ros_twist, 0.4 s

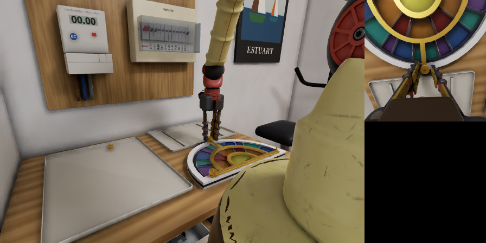R 461 -442 56, 0 0 -100, 41 91 0, 32. Base. Camera 92 251 361, 57 -76 -30, -80 -60 0

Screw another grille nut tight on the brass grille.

twist: {linear: {x: 0.000, y: 0.000, z: 0.001}, angular: {x: -0.01, y: 0.01, z: 2.04}}
gripper: {position: 0.032}
cmd_vel: {linear: {x: 0.000, y: 0.000}, angular: {z: 0.000}}
